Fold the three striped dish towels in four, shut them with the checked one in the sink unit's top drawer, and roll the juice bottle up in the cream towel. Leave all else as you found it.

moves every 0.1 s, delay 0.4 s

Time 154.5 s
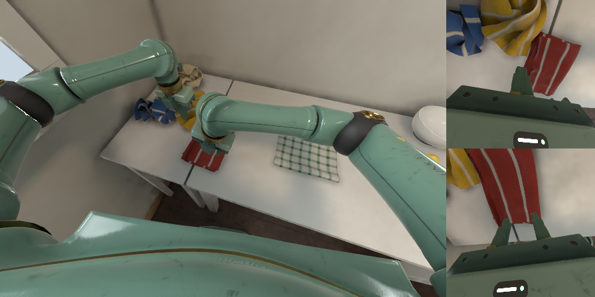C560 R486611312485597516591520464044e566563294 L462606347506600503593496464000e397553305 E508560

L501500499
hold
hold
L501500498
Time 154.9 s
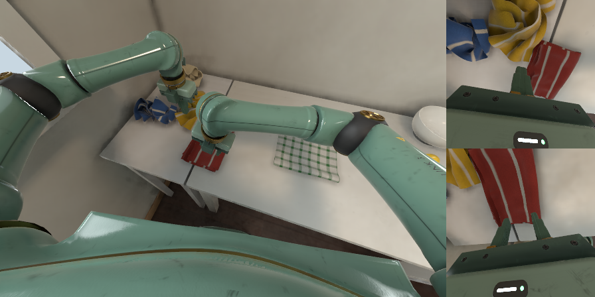C560 R486611312485597516591520464044e566563294 L462604350502600505593500464000e401551307 E508560

hold
hold
hold
B499496500
B497486500
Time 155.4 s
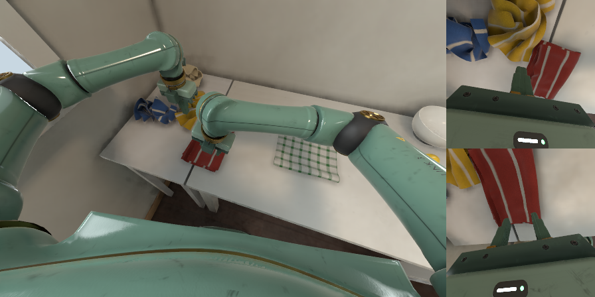C560 R486611312484597516591520464044e566563294 L462605350502600505593500464000e401551307 E508560

B494474500
B492469500
B493472500
B496484499
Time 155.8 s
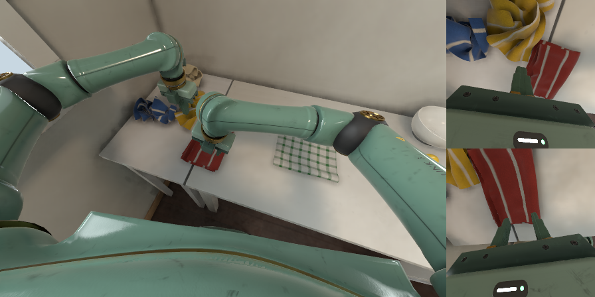C560 R486611312485598516591520464044e566563294 L463605350502600505593500464000e401551307 E508560

B499495493
B500500477
B500500461
B500500451
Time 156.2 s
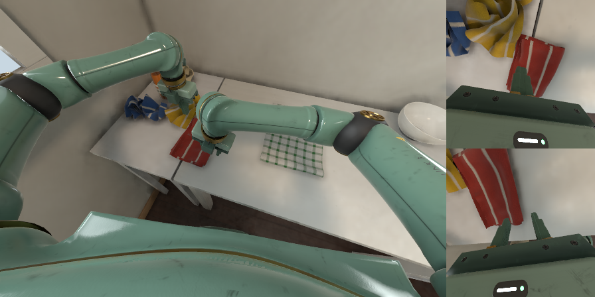C560 R485611312484597516591521464044e564563295 L462604350502600505593500464000e400551308 E508560

B500500453
B500500464
B500500482
hold
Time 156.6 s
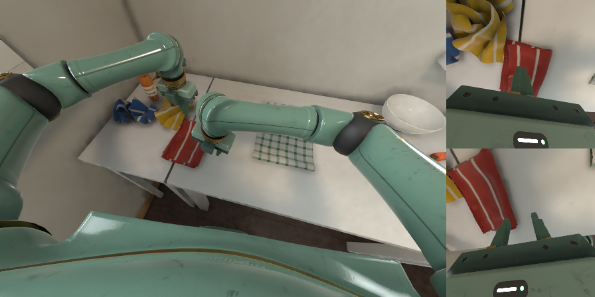C560 R486611312485597516591520464044e564563295 L463605350502600505593500464000e399551306 E508560

hold
hold
hold
hold
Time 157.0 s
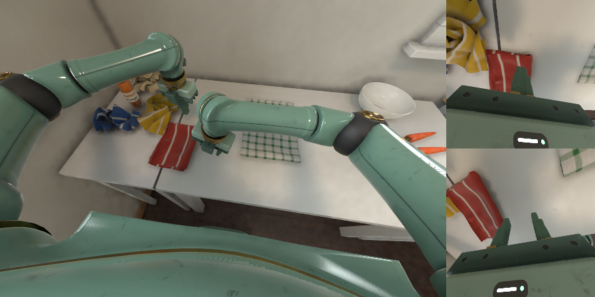C560 R486611312484597516591521464044e566563294 L462605350502600505593500464000e401551307 E508560

R500495499e501487502 L500494499e500493499
R500486499e501470502 L500486499e500482498
R500478500501500500500e501459500 L500477499501500500500e501473496
R500473499e500456499 L500473499e502469496
R500473499e500459498 L500474499e503471496
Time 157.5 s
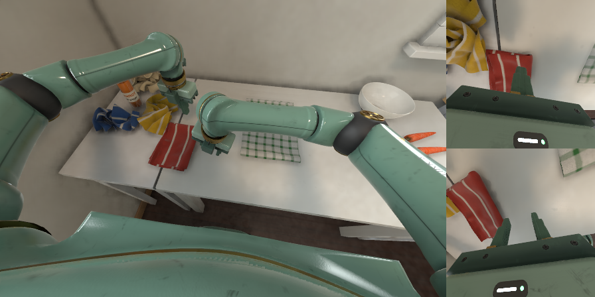C560 R486611312484597516591520464044e566563294 L463605350502600505593500464000e401551307 E508560

R500478500e500467496 L500478500e503476496
R500479501e499469496 L500479500e503476496
R500480499e499470496 L500481499e503478496
R500482499e499471495 L500483500e504479496
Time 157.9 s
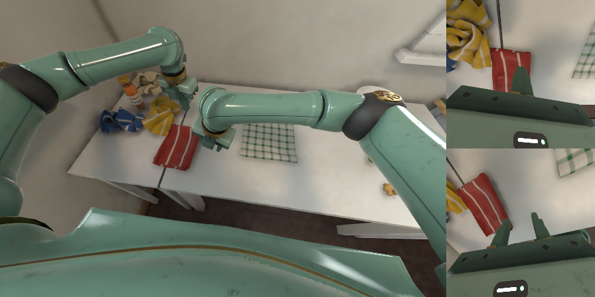C560 R486609315485597517591521465044e567555298 L463603354502600506593500464000e402549310 E508560

R500489500e499477495 L500490500e504484496
R501497500499500500500e499487498 L500497500
L500501500499500500500
L500500500
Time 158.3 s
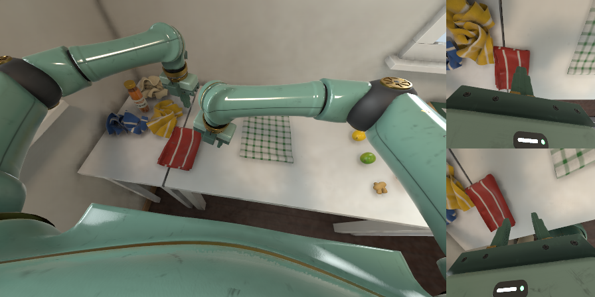C560 R487610319485597517591521465044e567550300 L464603357502600505593500464000e404547312 E508560

hold
hold
R490506499500498501500 L489509489500498497500
R480514500500497503500 L478520480498497494500
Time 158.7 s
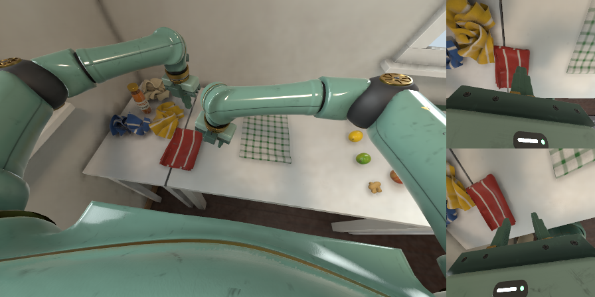C560 R487612320485598516591520464044e566548300 L464606358502600504593500464000e405547312 E508560

R475517500501496503500 L472524475497497493500
R476516500501496503500 L473523476497497493500
R477516499501496503500 L474523475497496492500
R477516500501496503500 L474523476497496492500
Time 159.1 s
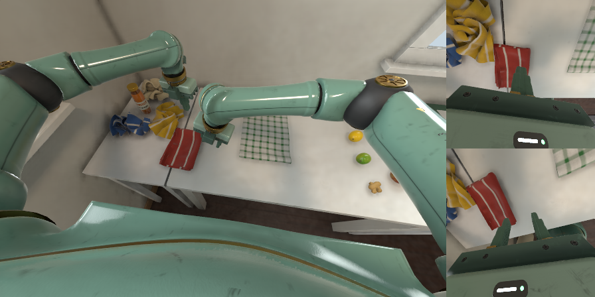C560 R485613320484597516591521465044e565549300 L462607357503600504594498465000e402548311 E508560

R477516500500496503500 L474523476497496493500
R477516500500495503500 L473523476497496493500
R477516500501495503500 L474523475497497493500
R477516499501496503500 L474523476497497493500
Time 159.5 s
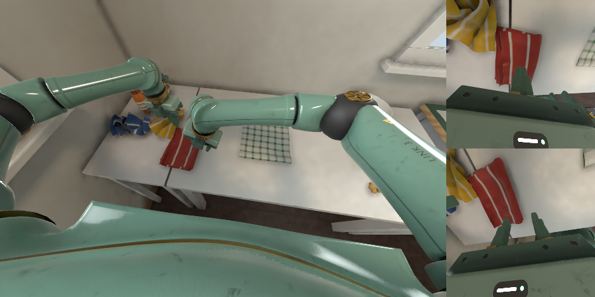C560 R474621321478596515592525471044e557556299 L449618345516599500594485471000e388553300 E508560

R477516499501496503500 L474523476497496492500
R477516500501496503500 L475523477498496493500
R481517500 L485522481499498496500
R485520500 L496522485
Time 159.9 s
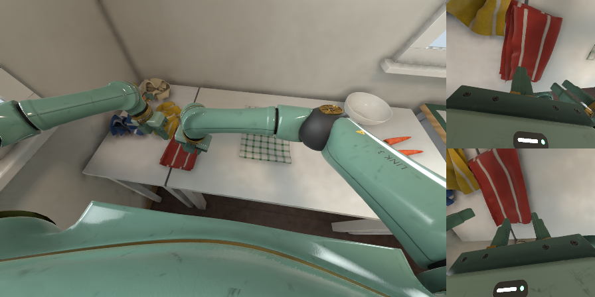C560 R464629321474596513593529478044e549562296 L438629335526597497594474476000e377556288 E508560

R488521500 L501523488
R489520500 L501522489
R493516499 L501516493
R497512499 L501511497
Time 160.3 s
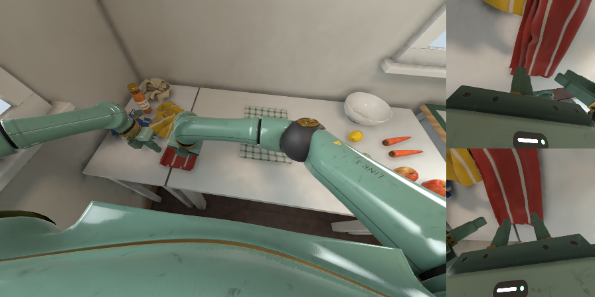C560 R455636321471595513593531482044e540567293 L430639327534594496592466481000e371556278 E508560

R500509500500500500500 L501508500
R501508500 L500507500
R501505500
L500501499
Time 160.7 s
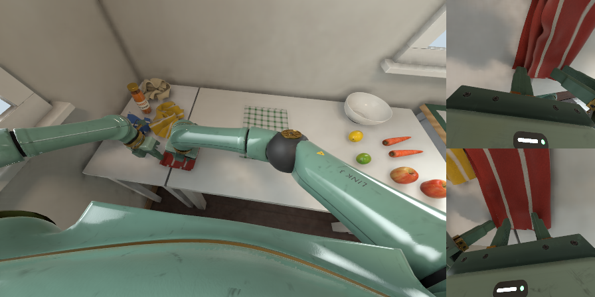C560 R451644321470595513593532482044e533572289 L430647323534594496592466481000e372559277 E508560

hold
hold
R497499501500500501500
R495499502501500503500
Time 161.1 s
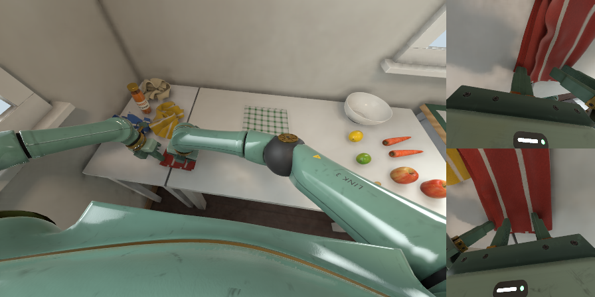C560 R451647321470595513593532482044e531573287 L430650323534594496592466481000e372561277 E508560

R494499502501500503500 L500500500
R495499502500500503500
R495499502500500503500
R495499502501500503500
hold
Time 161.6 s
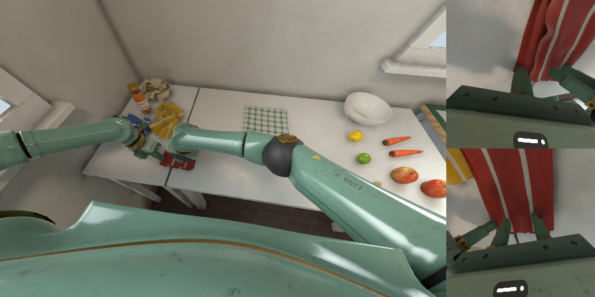C560 R450647322468594514592534482044e531573287 L430650323534594496592466481000e372561278 E508560

R499499500500500501500
hold
hold
hold
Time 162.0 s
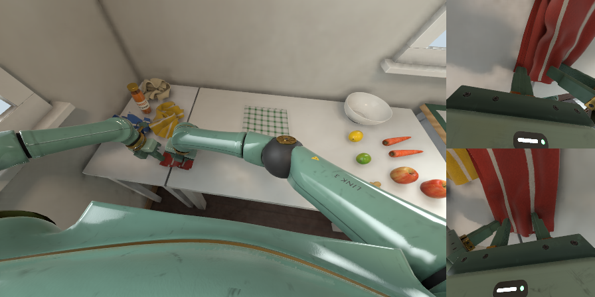C560 R448647323464592514591538482044e530574286 L430650323534594496592466481000e372561278 E508560

hold
R501491500 L495497500
R503483501 L490494501
R506480502e513489511 L489491503
R511481502500499500504 L491489504500500500510
R521483503499496497500 L493485506500500502509
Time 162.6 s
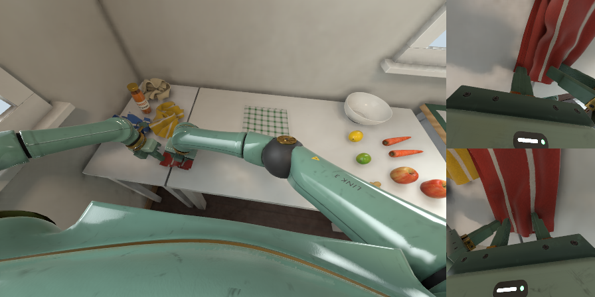C560 R448646323464592514591538482044e531574286 L430650323534594496592466481000e372561278 E508560

R529485503498494493504 L495482508500500505513
R536486504498493492500 L497480510501500506500
R541487504497492492504 L498478512501500506508
R543488504497492491500 L499477512501500506500
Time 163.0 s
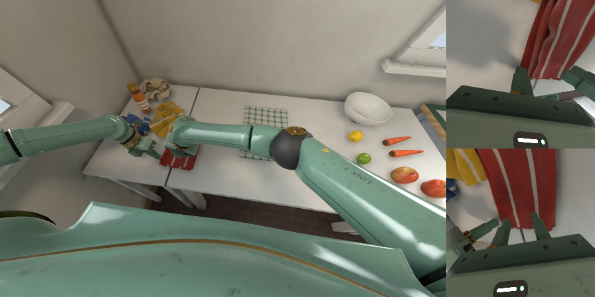C560 R450640323464592514591538483044e536570290 L426647324534594496592466481000e370558276 E508560

R543488505497492491504 L499477511501500506507
R543489505497492491500 L498479510501500506500
R543492506498492492504 L497481510500500505500
R541496506499489494500 L495485508501502504500
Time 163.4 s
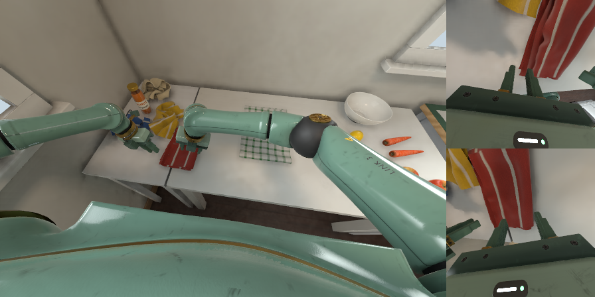C560 R465633325472596509596528491056e547565295 L424638329526596497594474481023e370555277 E508560

R538499506500485496503 L493490506502505503500
R537502507500483497500 L492493504502506502500
R537505507500483498504e524498497 L491495503501506502503
R536506507500483498500 L491495503502505502500
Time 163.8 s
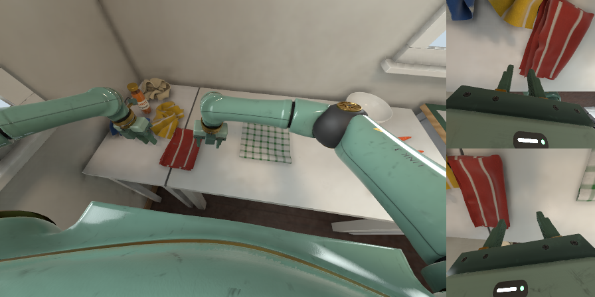C560 R483628327484599503599516502064e558560297 L423629333518598498596482480030e371553280 E508560

R536505508501483498504 L491495503502505502500
R536505507501483498500 L491496502502506503500
R536505507501483498503 L491496503502506503500
R536505508500484498500 L491495503502505502500
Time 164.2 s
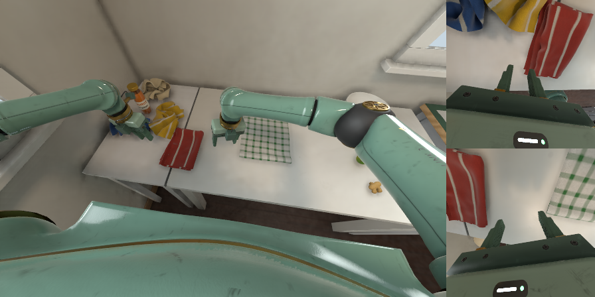C560 R499629330487599501596512525071e569560296 L420626335514599499595486472033e370551280 E508560

R536504508500484499504 L491495503502505502503
R536505507501483499500 L491495503502506502500
R536505507501483498504 L491495503502506502500
R535505508501484498500 L491496503502505502500
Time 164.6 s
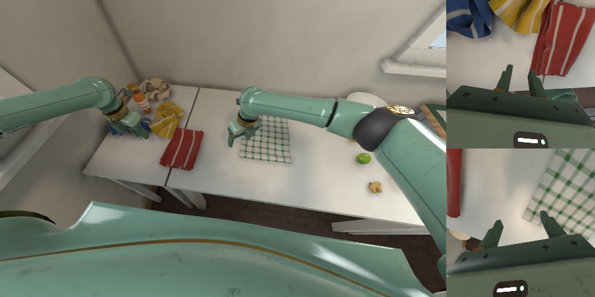C560 R515632333490599499587509549078e579560294 L416624337511599501593490464033e370550279 E508560

R535504508501484498503 L491496503502505502500
R536505507501483498500 L491496503501506502500
R537505507501483498504 L491495503502506502503
R535505508501483499500 L492495503502505502500
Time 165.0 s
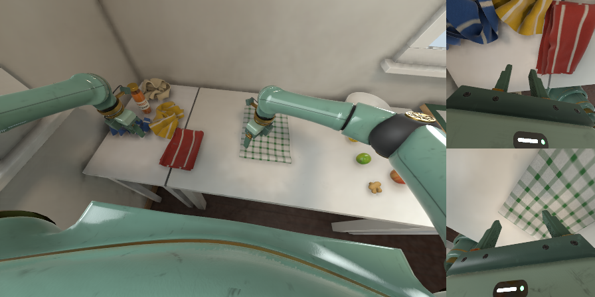C560 R528634336492600498574507567086e587561290 L412622338509600503590493457036e369549278 E508560

R535504508501483499503 L491495503502505502500
R536505508501483498500 L491495503502506503500
R536505508501484498504 L491495503502506503500
R536505508501484498500 L491496503502505502500
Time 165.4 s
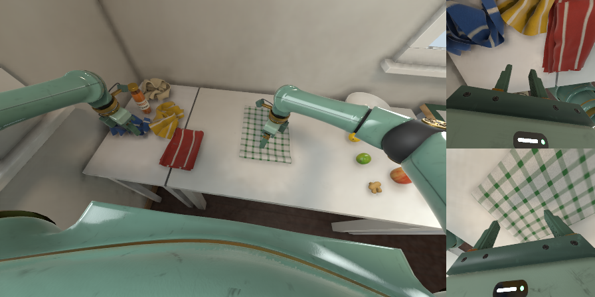C560 R546636340496600498552504585093e593562287 L408620340506600505586498449039e368548277 E508560

R533504507501485498500 L491496503502505502500
R520502504501490499500
R507500501 L498498500
L500499500
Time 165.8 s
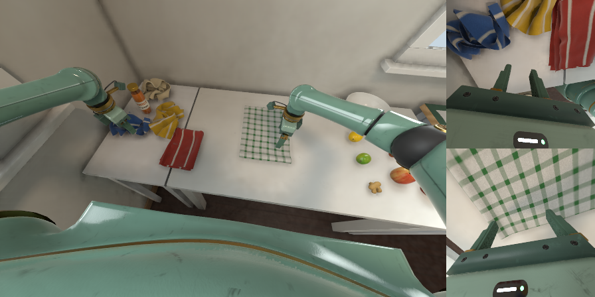C560 R561639344498600498529502596100e597563284 L404618341503600508581502442039e368547276 E508560

hold
hold
hold
hold
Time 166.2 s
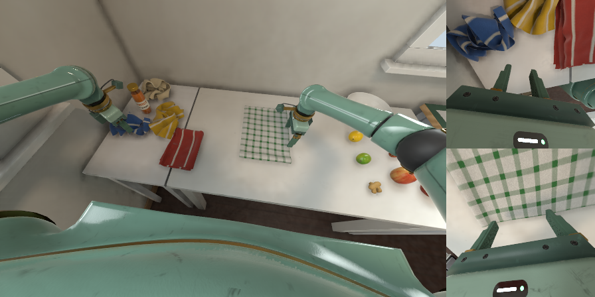C560 R571640346499600499515501599100e598564283 L402617342501600509578505438039e367547275 E508560

L500499500
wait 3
R500513500
R500525500
R500522499
R500511499
R501507499
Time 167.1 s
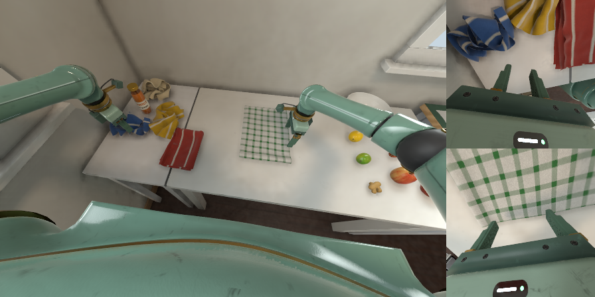C560 R570640346500600499515501599100e598564283 L402617343501600509578505438039e367547275 E508560

R500506500
R500504500
hold
hold
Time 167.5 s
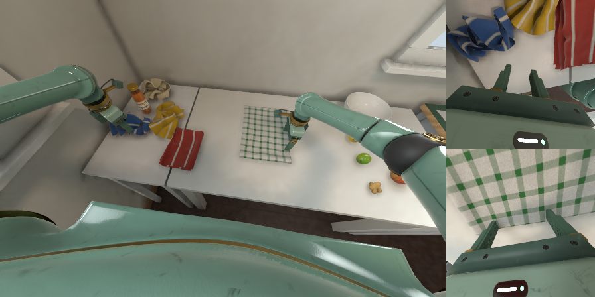C560 R570648346500600499515501599100e595568283 L402617343501600509578505438039e367547275 E508560

hold
hold
hold
R500500499
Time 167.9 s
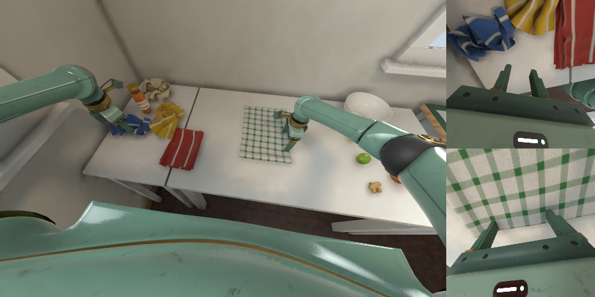C560 R571650346500600499515501599100e594569283 L402617343501600509578505438039e367547275 E508560

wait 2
R507500494
R514500489
R518500487
R517500488
R517500488e515495491
R516500488
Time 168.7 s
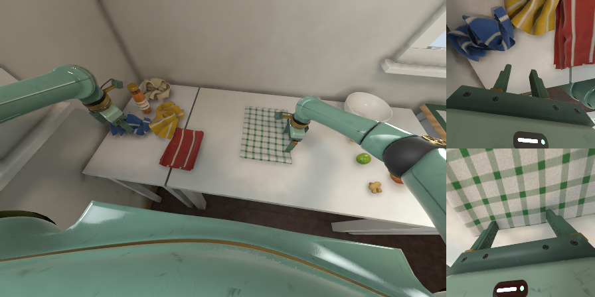C560 R571650345500600500515500599100e596569282 L402617343501600509578505438039e367547275 E508560

R517500488
R516501488
R510500492
hold
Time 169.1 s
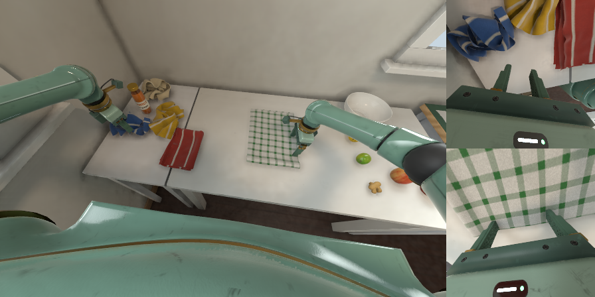C560 R580650340500600500515500599100e603568277 L402617343501600509578505438039e367547275 E508560

hold
hold
R511500492
R521500485
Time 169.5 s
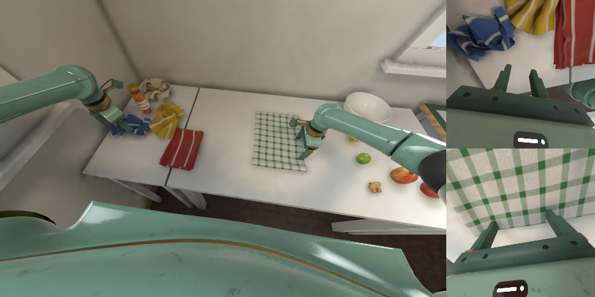C560 R585650336500600500515500599100e608566273 L402617343501600509578505438039e367547276 E508560

R527500481
R527500481
R526500481
R526500481
R526500481
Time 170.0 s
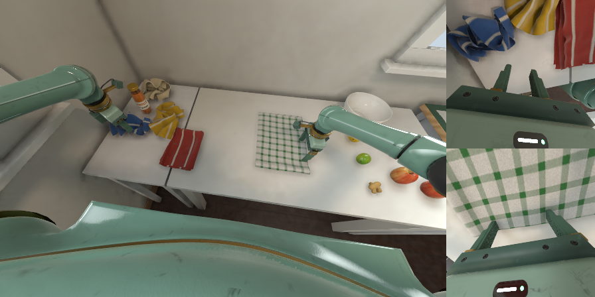C560 R589650333500600500515500599100e611566270 L402617343501600509578505438039e367547275 E508560

R526500481
R526500482
R526500482
R525500481
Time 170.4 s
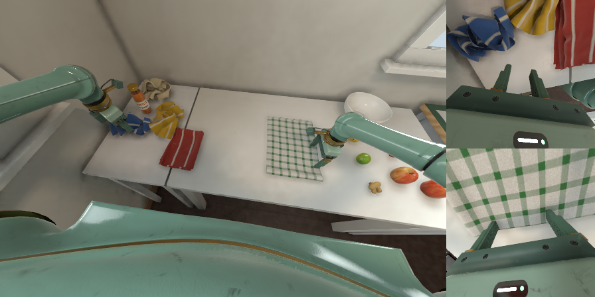C560 R600650325500600500515500599100e618564261 L402617343501600509578505438039e367547275 E508560

R526500481
R526500481
R526500482
R526500482
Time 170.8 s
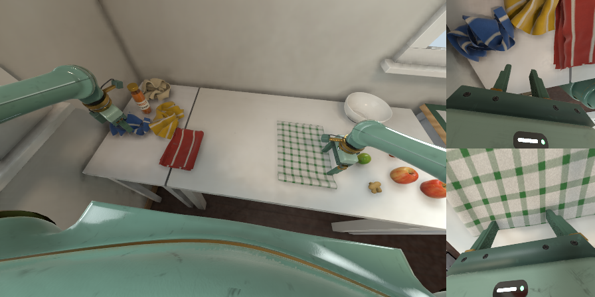C560 R611650317500600500515500599100e623562254 L402617343501600509578505438039e367547275 E508560

R524500482
R515500489
hold
hold
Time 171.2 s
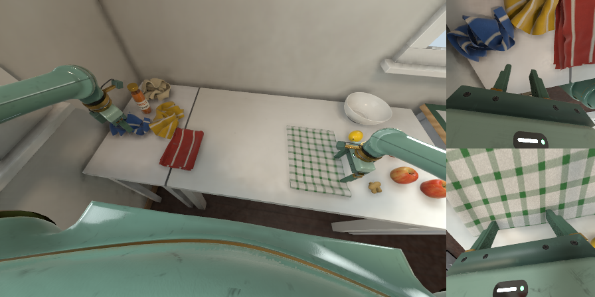C560 R622650309500600500515500599100e627559246 L402617343501600509578505438039e367547275 E508560

hold
R499490499
R497481499
R492478500
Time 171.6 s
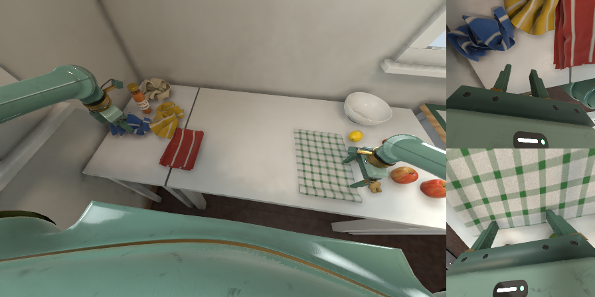C560 R629650305500600500515500599100e629558242 L402617343501600509578505438039e367547276 E508560

R486480501
R477485502500500501500
R467488505500500502497e500496505
R459491506500500503500e498499510
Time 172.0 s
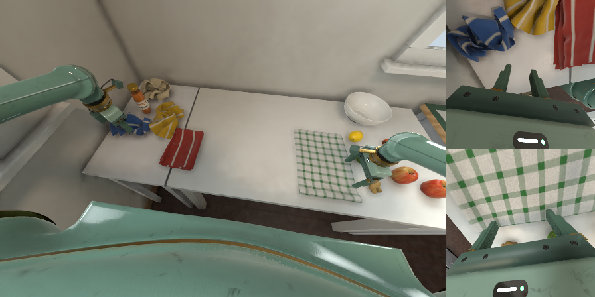C560 R628646304500600500515500599100e630556241 L402617343501600509578505438039e367547275 E508560

R454493507500500503500e496502513
R452494507500500503500
R451495508
R452495507500500502500
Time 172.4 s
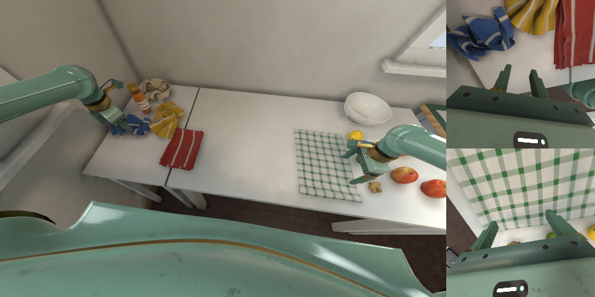C560 R619639305499600500515500599097e630553241 L402617343501600509578505438039e367547276 E508560

R452494507500500503497
R452494507500499503500
R452494507501499503497
R452494507
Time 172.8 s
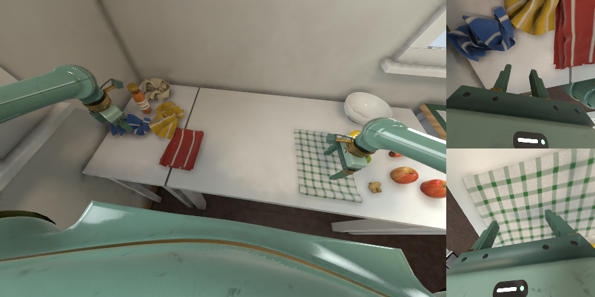C560 R599636309495600500515500599097e628555247 L402617343501600509578505438039e367547275 E508560

R452494507500500502500
R452494507500500503500
R452494507501500503497
R452495507501500503500
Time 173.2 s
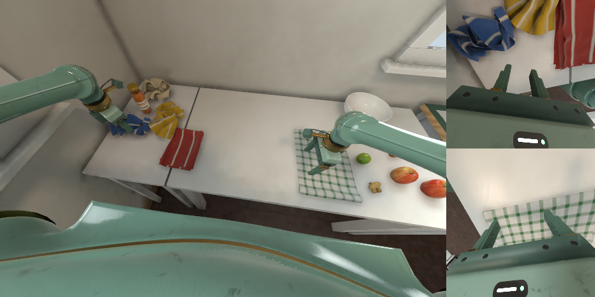C560 R580634311492600500515501599093e624558255 L402617343501600509578505438039e367547275 E508560

R452496507
R452499508501500503500
R454501508501500504500
R454503507502500504500
